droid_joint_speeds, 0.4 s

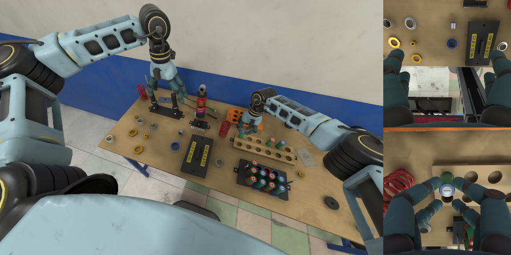R joints 77 17 -95 56 -95 76 -49, 578 -119 887, -1 0 -100, -2 -100 0, 13, tips 19 -14 132, 19 15 131, -19 15 131, -19 -15 131. L joints 105 55 -92 102 -80 98 -42, 470 239 1116, 0 0 -100, 0 -100 0, 112, tips 19 66 131, 19 -66 131, -19 -66 131, -19 66 131. Torso joints 757. Base. Camera 124 24 1447, 55 19 -81, 32 -95 0

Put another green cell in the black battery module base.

[0.00, 0.01, 0.00, 0.01, 0.00, 0.00, 0.01, 0.88, 0.000, 0.000, 0.000, 0.000, 0.000, 0.000, 0.000, 0.000, 0.000, 0.000, 0.000, 0.000, 0.00, 0.00, 0.00, 0.00, 0.00, 0.00, 0.00, 0.00, 0.000, 0.000, 0.000, 0.000, 0.000, 0.000, 0.000, 0.000, 0.000, 0.000, 0.000, 0.000, 0.000, 0.000, 0.000, 0.000]
